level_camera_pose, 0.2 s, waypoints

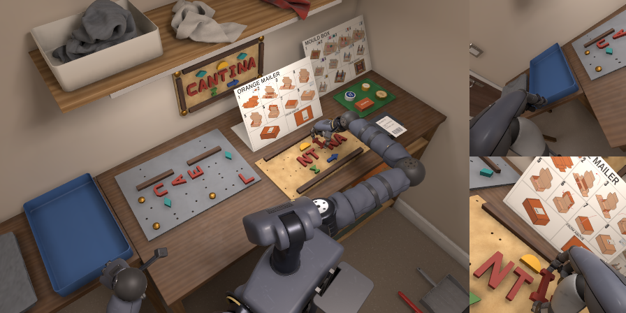R 338 1172 1067, 0 100 0, -64 0 77, 33, tips 15 13 124, 14 78 125, 7 44 63, -10 42 56, -22 42 51. L -324 993 384, 0 100 0, 74 0 -67, 96, tips 15 12 123, 21 -106 124, 4 -106 125, -13 -107 122, -28 -104 102. Base. Camera 1246, -2 76 65, 100 3 0
R584793517500600500436500577033t500500500i500500500m500500500r500500500l500500500 L419748346500600500574500433096t500500500i500500500m500500500r500500500l500500500 B500500500

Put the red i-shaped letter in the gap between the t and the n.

R590798518500600500441500581018t501517498i502483497
